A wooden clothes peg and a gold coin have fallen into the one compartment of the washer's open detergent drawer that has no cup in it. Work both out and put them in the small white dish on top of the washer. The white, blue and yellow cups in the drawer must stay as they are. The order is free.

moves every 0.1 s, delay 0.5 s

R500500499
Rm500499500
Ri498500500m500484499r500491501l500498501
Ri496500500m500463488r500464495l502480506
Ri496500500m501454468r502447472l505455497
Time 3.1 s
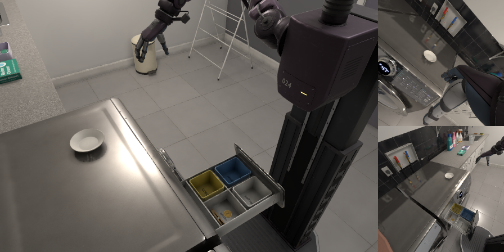C541 R468612473500600500415500448081t513490603i518589604m503590605r489590602l476588586e540554525

Rm502466464r502458456l506449473
Rm501485474r502482464l503470461
Rm501496489l502491469
Rm500499495l500500489
Rt500501500i499498500m500500496r500500496l500500496
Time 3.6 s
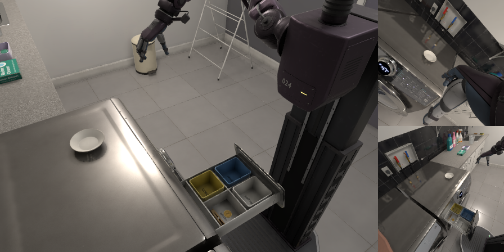C541 R468612473500600500415500448073t513490603i515589604m503560598r489564601l478574591e540554525

R502501495500499500500t500508501i499491499
R504503489500498500500t500512496i500488492
R507506479500496500500t500514490i500489489
R510510470500493500500t500512487i500491488
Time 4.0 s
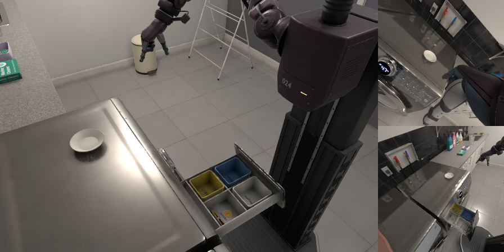C541 R468612473500600500415500448060t513489603i513588604m505536566r491533559l482533553e540554525

R513513462500491500500t500511490i500490493
R516516455500489500500t500511495i501490497
R518518450499488500500i501496500
R519519448499488500500t501506499i501495499m500500499r500501499l501500499
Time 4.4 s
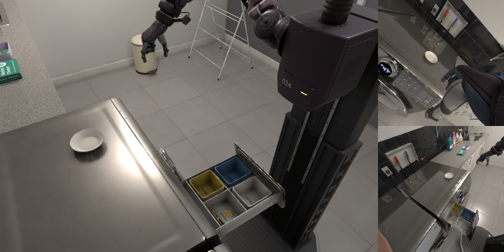C541 R469613470500600500416500446043t513500602i513575601m505537562r492533556l482533550e539554525

R520518449499488500500t500502500i500497500m501500500r500501500l501500500
R521518450500488501500
R523518450500488501500t500501500m500500501
R524518451499489500500i501496499m499500500
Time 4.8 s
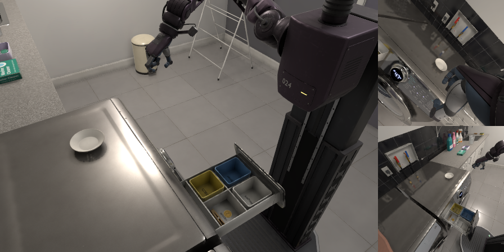C541 R475618455500600500424500435023t513515591i514563592m505536562r492533556l482533550e532559523

R525517451499489500500t501507498i502491497m500500498r500500498l500500498e472557462
R527517452500488500500t501500500i500501500m500501500r500499500l500500499e474537461
R528517452500488500500i499504501m500500501l500500501e475524460
R529518454499488500500m500500501r500500501l500500501e478516460
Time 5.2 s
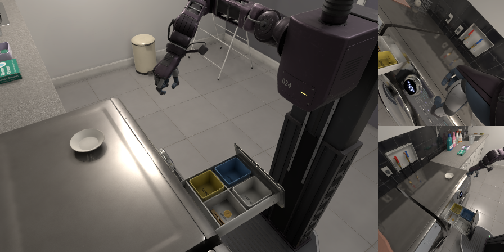C541 R483626435499600499436499423018t513518590i514560592m506536562r492534556l482533550e518579519

R530518455499488500500e480513459
R531517456499489500500e481508456
R531517456500489500500e481504455
R531518456500489500500e482499454
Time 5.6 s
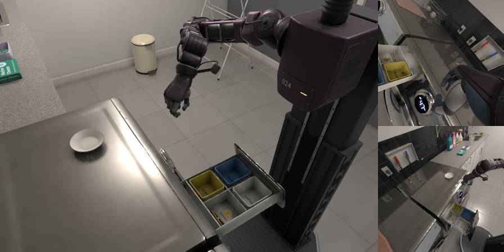C541 R493633416499600499449499414013t514521590i515556591m505537562r492534555l482533549e505604504

R530521457499488500500e489505454
R529524458499488501500e496515457
R528529461499489500500
R526533463499490500500
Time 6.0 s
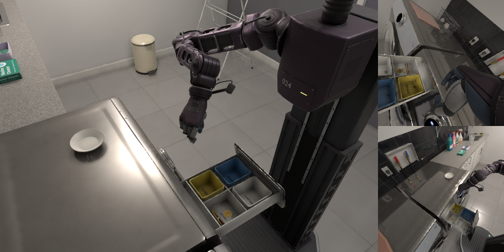C541 R505640398500600498463498407016t514519590i514559591m505537562r492534556l482533550e497610486

R521533468499491500500
R517532473500492500500
R512526481500494500500
R508519488
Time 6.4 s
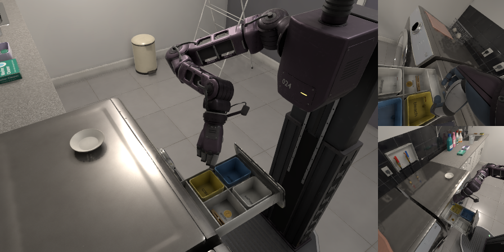C541 R517649380499600497479497402016t514519590i514559591m505537562r492534556l482533550e492613467

R504511493499498500500
R502504497
hold
hold
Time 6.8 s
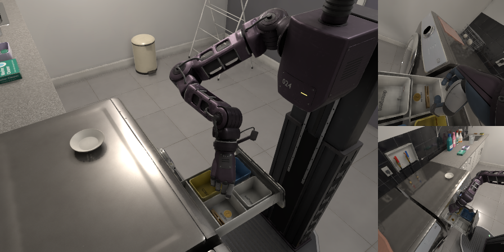C541 R525663368500600497491497400016t514519590i514559591m505537562r492534556l482533550e496622454

hold
hold
hold
hold
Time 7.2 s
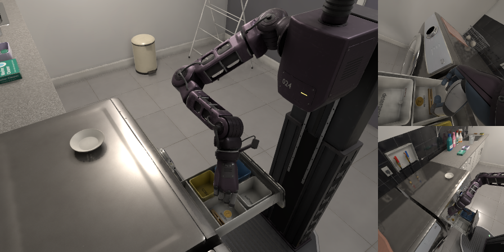C541 R526667366500600496494496400016t514519590i514559591m505537562r492534556l482533550e498625451

hold
R501500499
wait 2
R502505499
R502511499
R501519500
R501524501
R501527500e506509502
R501526500
R501520499
R501514499
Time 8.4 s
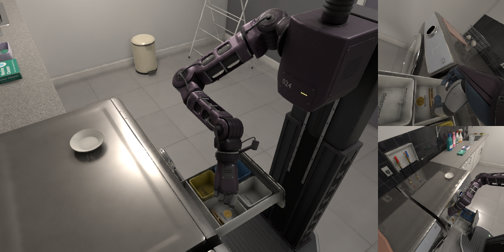C541 R526669366500600496494496400016t514519590i514559591m505537562r492534556l482533550e499626451

R501507499
hold
R501500500
hold
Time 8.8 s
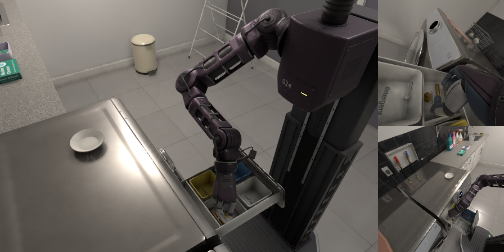C541 R526679366500600496494496400016t514519590i514559591m505537562r492534556l482533550e501630453

hold
hold
R501502499
R501506500
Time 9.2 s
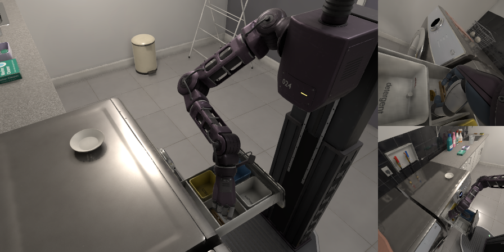C541 R526683366500600496494496400016t514519590i514559591m505537562r492534556l482533550e502631453

R502510500
R502512500
R502512500500500501500
R501511500
R501510499
R501508499
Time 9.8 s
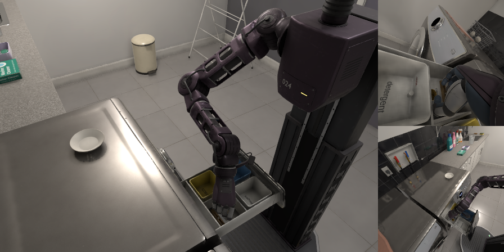C541 R526684366500600496494496400016t514519590i514559591m505537562r492534556l482533550e503632453

R501506499
Rt500500501
R500503500
R500502500
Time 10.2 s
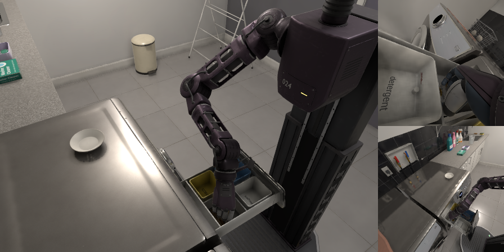C541 R527689366499600496493496400016t514519590i514559591m505537562r492534556l482533550e504634453

R500501500t500504501i500495500
hold
Ri501495500
Rt501503500i501495500
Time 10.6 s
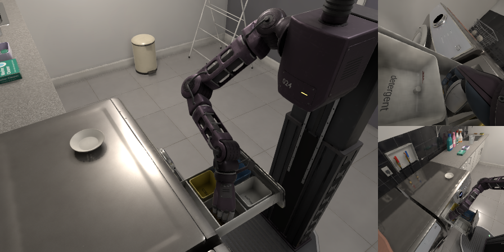C541 R527690366499600496494496400016t514520589i514559591m505537562r492534556l482533550e505635453

Rt500498500i500499500
Rt500501499i500497498m500500499r500500498l500500499
R500501500t500503499m500500497l501500498
Rt501504499i501496499r500500497
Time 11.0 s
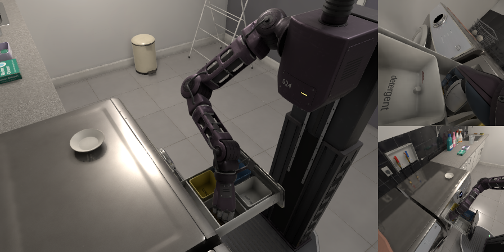C541 R527690366499600496494496400011t514522590i514555591m505537562r492534556l482533550e505634453

Rm500500497l501500498
Rt500503499m500500497r500500498l500500498
Rr500500498l500500498
Rm500500497r500500498l500500498
hold
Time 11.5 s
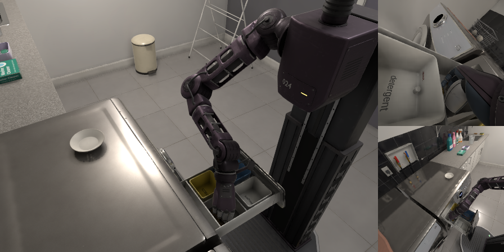C541 R527690366499600496494496400011t514522590i515555591m505537561r492534554l482533549e505634453

R501499499m500500498r500501498l500501498
R501496499
R501492499
R500486500
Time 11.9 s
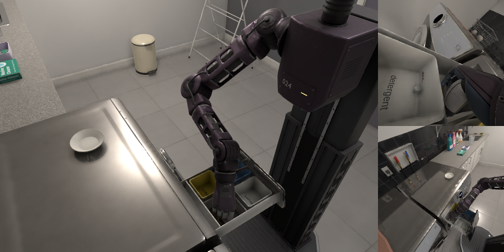C541 R527690366499600496494496400011t515523590i515555592m505537557r492534551l482533546e505634453

R500479500t500502499i500496498r500501499l500501500
R501470499t500501499i500497498r500501500
R501463499m500500501l500500501
R499456499501501500500m500500502r500500501
R495453500501503500500i500497499
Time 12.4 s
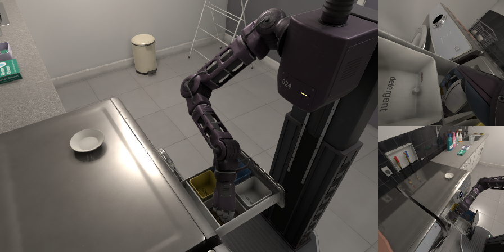C541 R527688366499600496494496400010t514523590i515555592m505537555r492534549l482534544e505634453

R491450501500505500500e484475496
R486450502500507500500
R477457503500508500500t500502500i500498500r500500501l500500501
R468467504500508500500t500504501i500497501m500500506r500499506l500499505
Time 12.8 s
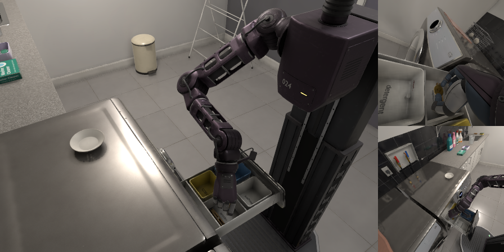C541 R527677366499600496493496400010t515523590i515555591m505537555r492535549l482534544e501630453

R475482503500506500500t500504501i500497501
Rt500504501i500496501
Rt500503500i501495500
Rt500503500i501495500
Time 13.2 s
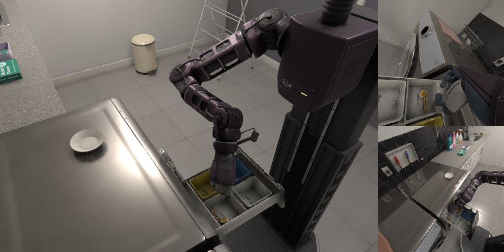C541 R523657367499600496487496401008t515524590i515552591m505537557r492535550l482534545e495621452

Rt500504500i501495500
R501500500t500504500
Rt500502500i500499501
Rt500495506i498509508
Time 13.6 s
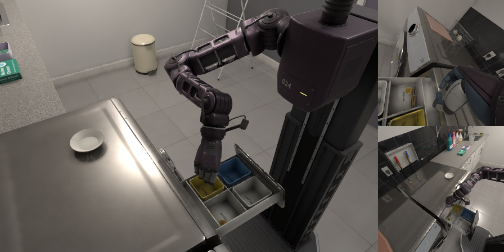C541 R513649368499600496479496402002t515528591i515549592m505537562r492534555l482533550e492615454

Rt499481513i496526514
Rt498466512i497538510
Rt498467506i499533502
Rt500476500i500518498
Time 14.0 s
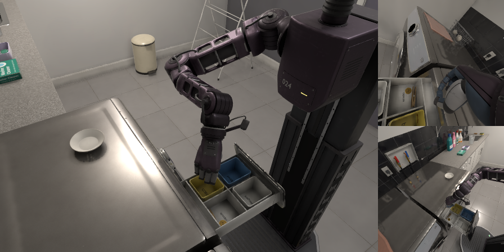C541 R514649368499600496479496402000t515532591i516543592m505537562r492534556l482533550e492615454

Rt500488498i500508498
Ri500504499
hold
hold
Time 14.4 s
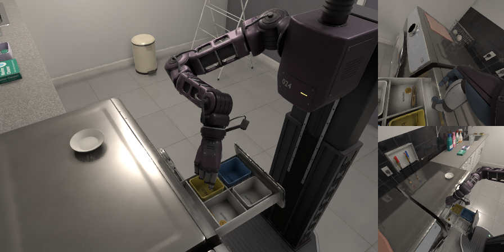C541 R514649368499600496479496402027t514514604i513569606m505537562r492534556l482533550e492615454

hold
R508500499500498500500t500510502i500490502
R515500497500496500500
R525501495500492500500t500508501i500492501e498495489
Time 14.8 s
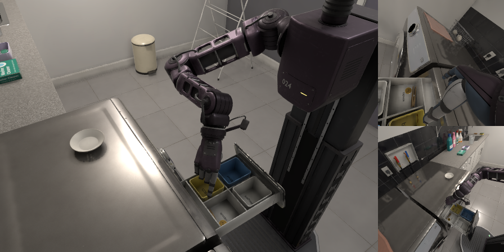C541 R514649368499600496479496402060t513490603i513588604m505537562r492534556l482533550e492615454

R531504495501490500500t500504500i500495500e498494486
R529513496501491500500t500503500i500496500e502502489
R519524497500495500500t500504500i500495500e507513496
R510534499500497500500t500504500i500495500
R504537500i500496500
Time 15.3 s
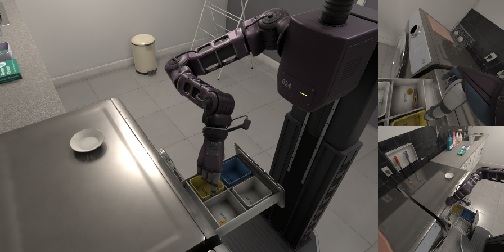C541 R516649368499600496482496402050t513497605i513581605m505537562r492534556l482533550e492615453

R501531500t500503500i500495500e511520506
R501522499t500503500i500495500
R501511499t500503500i500495500
Rt500503500i500495500
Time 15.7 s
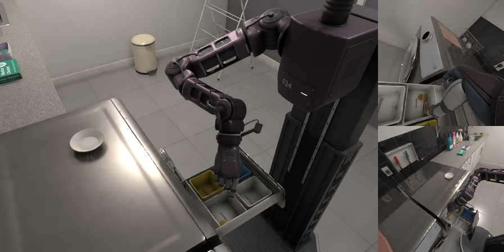C541 R526654366499600497493497400042t513502605i513575605m505537562r492534556l482533550e493616449

Rt500503500i500495500
Rt500504500i500495500
Rt500504500i500495500
Rt500504500i500495500
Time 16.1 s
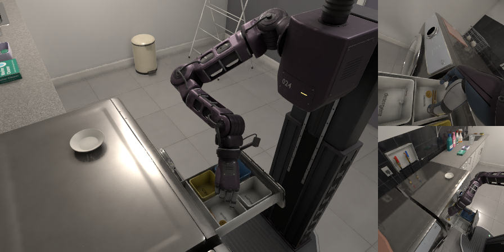C541 R527666366500600497494497400035t513506605i513569605m505537562r492534556l482533550e497624451

Rt500504500i500495500
Rt500505500i500495500
Rt500505500i500494500
Rt500505500i500494500
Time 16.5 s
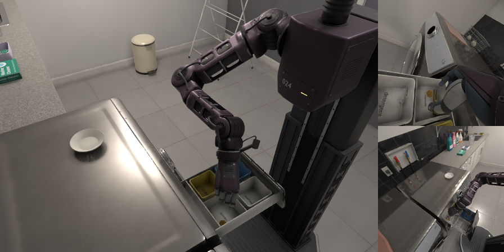C541 R527667366499600497494497400028t513510605i513563605m505537562r492534556l482533550e497624451

Rt499505500i500494500
Rt499506500i500494500
Rt500506500
Rt500506500
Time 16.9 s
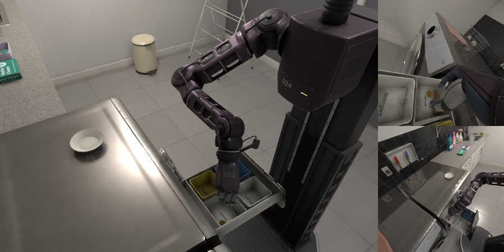C541 R527667366499600497494497400020t513515605i513557606m505537562r492534556l482533550e497624451

Rt500506500
Rt500506500
R501501498496497502500t500503499i500498499
R500502496491493504500t500503500i500500499
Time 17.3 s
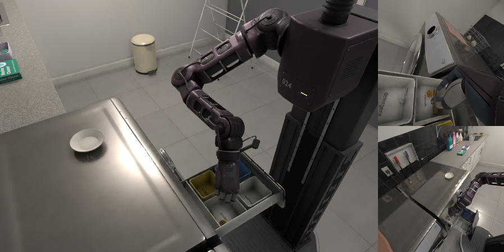C541 R527667366499600497494497400010t512521605i513549606m505537562r492534556l482533550e497624451

R499502495488491505500t500502500i500501500
R498502494487490506500
R498503494487490506500
R499503494487491506500
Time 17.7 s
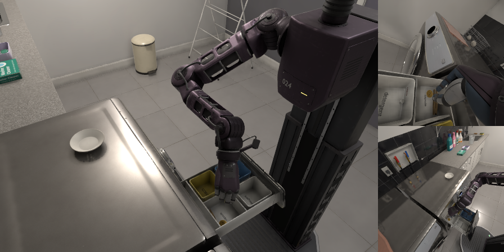C541 R527667366499600497494497400002t513528605i513547606m505537562r492534556l482533550e497624451

R498504494487491506500
R498504494487490506500
R498503493487490505500
R498503493487490505500
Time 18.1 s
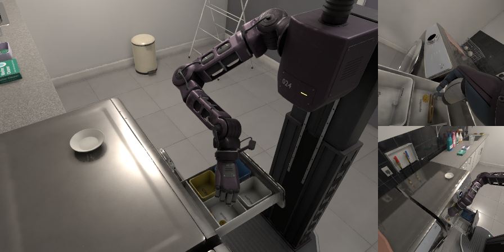C541 R526668364494598482506482402000t513531605i513547605m505537562r492534556l482533550e498626456

R498503494487490506500
R498504494487491506500
R499509496491494504500
R500516497
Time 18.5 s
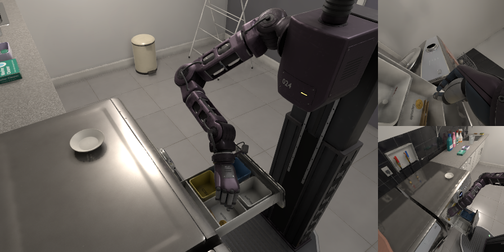C541 R525669361490593463521466408000t513531605i513548605m505537562r492534556l482533550e500628460

R501523498
R501527499
R501524500
R501518500
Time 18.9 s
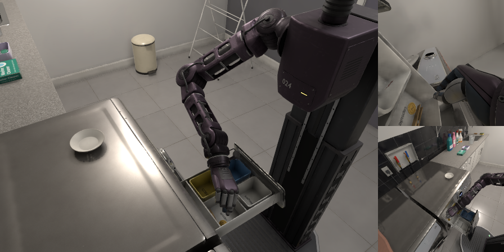C541 R524670358490583446536452420000t513531605i513548605m505537562r492534556l482533550e501629462

R500512499
R500510499
R501506499
hold
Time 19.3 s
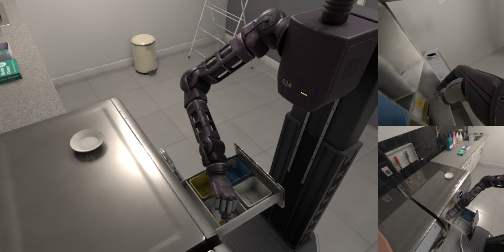C541 R524678357490581443538450422000t513531605i513548605m505537562r492534556l482533550e505634462

hold
Rt501497501
Rt501496501
hold
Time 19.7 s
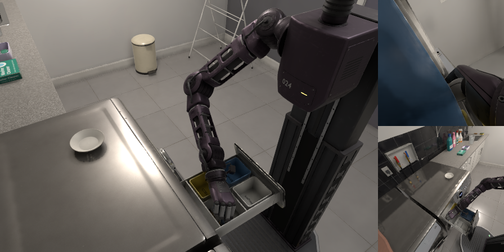C541 R523684357490581443538450422000t513532604i513548605m505537562r492534556l482533550e507637461

Rt502495501
R501501500502499499500
R502501501506498498500t502494501
R503502503510498497500
R504502504511497497500t502494502
R504503505512497497500t502493502
R504503505512497497500
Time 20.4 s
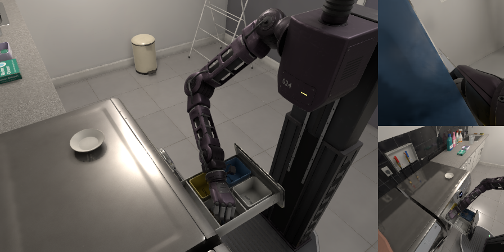C541 R524685357490581443538450422000t512533604i513548605m505537562r492534556l482533550e508637461

R504503505512497496500t503491503
R504504505512498496500t503490503
R504504505513498497500
R504504506513497497500t503488503
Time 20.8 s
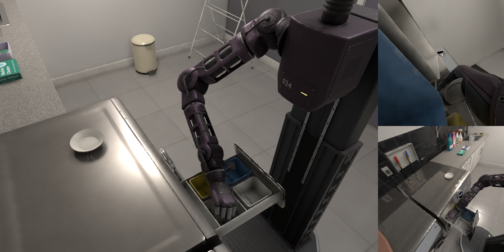C541 R525685359495588452540458418000t512534603i513548605m505537562r492534556l482533550e502631458

R504504506513497497500
R504503506512497496500t502487503
R503503506511498497500t502486503
Rt501487503
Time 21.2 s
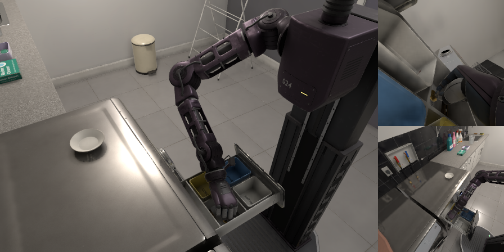C541 R526685361501594466541469414000t513535603i513548605m505537562r492534556l482533550e495621451

Rt500488503
hold
R500505501501500500500t499490502
Rt498490502
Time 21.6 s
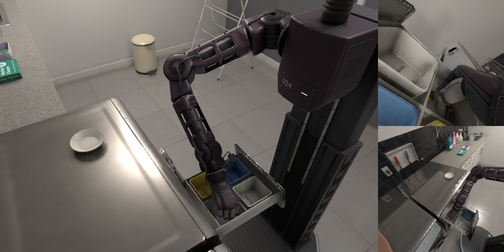C541 R528685364506598482543481412000t514533604i513548605m505537562r492534556l482533550e491609441

hold
R500500499500500500500t497490502
R500495500
R500489501
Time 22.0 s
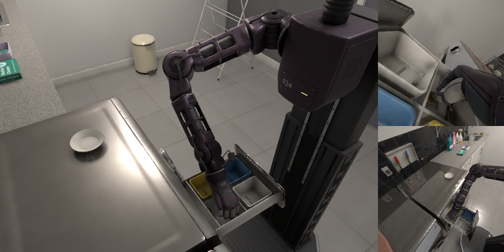C541 R528685364507599485544484412000t515531605i514548605m505537562r492534556l482533550e491605438

R501480501501501501500t499501499
R501473501501502501500t500508498
R502476501502507500500t501509498
R501483501504514500500
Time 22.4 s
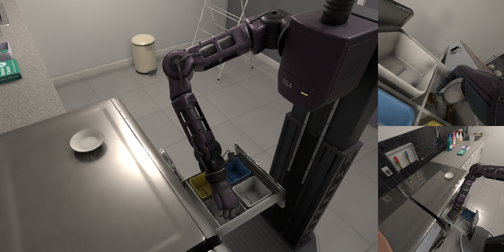C541 R528684364507599486544484412004t513526606i513548605m505537562r492534556l482533550e491604437

R500490501504518501500
R499492502504519502500
R499493502505519501500
R500493501505519501500
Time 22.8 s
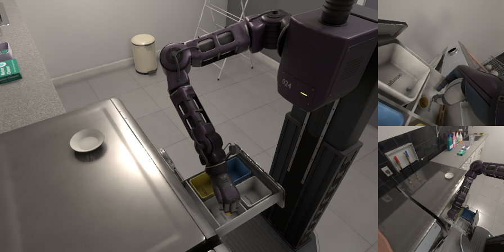C541 R528676365506599486542485410003t512527606i513548605m505537562r492534556l482533550e489599439

R500494500504518501500
R500495501503516501500
R500496501502510501500
R501498500
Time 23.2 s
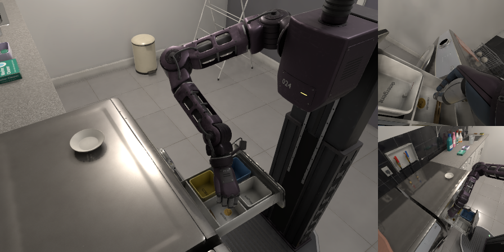C541 R527672366502600491519491402000t513531605i513548605m505537562r492534556l482533550e489605445

hold
hold
hold
hold
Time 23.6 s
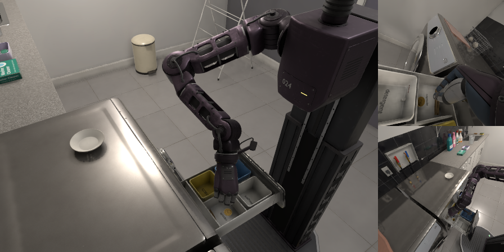C541 R527670367500600496495496400000t513531605i513548605m505537562r492534556l482533550e491610446

R502501502506500500500
R502501504511500499500
R502501505514500499500e497483483
R503503505513500499500e498484483
R502510504509500500500e501496489
R502517501e503508497
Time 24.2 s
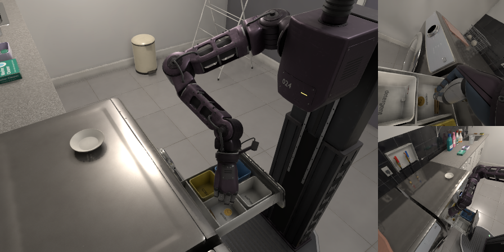C541 R527669367500600497494497400000t513531605i513548605m505537562r492534556l482533550e491610446

R501524501e505515500
R501527500e506517501
R501524500e505515501
R502517500e504511500
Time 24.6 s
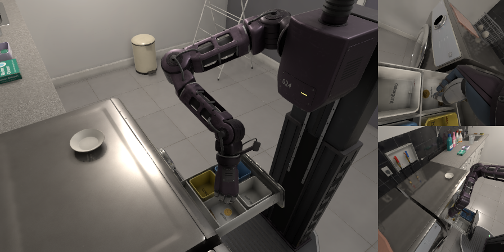C541 R527671370501599515494515401000t513531605i513548605m505537562r492534556l482533550e490605440

R501512500e503507500
R501509500
R501505500
R501502499
